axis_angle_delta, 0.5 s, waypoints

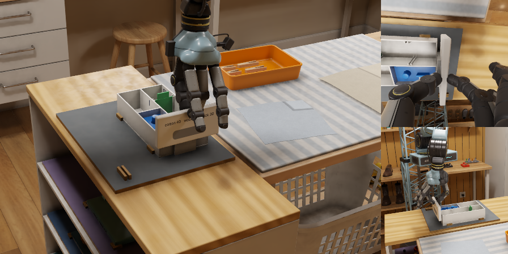R 755 -284 134, -12 -5 -99, -25 -96 8, 7, tips 0 -17 175, 30 95 176, 0 14 177, -30 103 174. Camera -104 -1151 755, 62 62 -48, 72 -70 2

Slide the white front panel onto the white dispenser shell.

position: 0.0 0.0 -1.2; rotation: -0.95 -0.04 0.31 0.7; gripper: 0.0; thumb: 0.0 2.5 -1.2; index: 0.0 0.0 0.0; middle: 0.0 -3.8 -2.2; ring: 0.0 0.6 -0.4
